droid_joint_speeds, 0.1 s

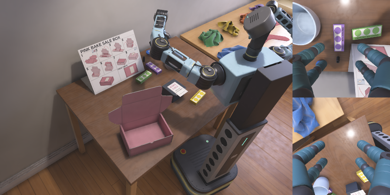R joints 95 93 -62 127 110 -116 -130, 310 -367 305, 0 0 -100, -98 21 0, 55, tips 18 -36 131, 19 36 131, -19 36 131, -19 -35 131. L joints 101 35 -95 70 98 -95 -38, 570 215 220, -1 0 -100, -29 96 0, 56, tips 18 36 131, 19 -37 131, -19 -36 131, -19 36 131. Torso joints 663. Base. Camera -522 892 1093, 59 -34 -73, -43 -90 7

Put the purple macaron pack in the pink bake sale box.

[-0.01, 0.01, -0.01, 0.01, -0.01, 0.02, 0.00, 0.50, 0.000, 0.000, 0.000, 0.000, 0.000, 0.000, 0.000, 0.000, 0.000, 0.000, 0.000, 0.000, -0.41, -0.24, -0.11, -0.40, -0.15, 0.43, -0.20, 0.50, 0.000, 0.000, 0.000, 0.000, 0.000, 0.000, 0.000, 0.000, 0.000, 0.000, 0.000, 0.000, 0.006, 0.000, 0.000, 0.00]
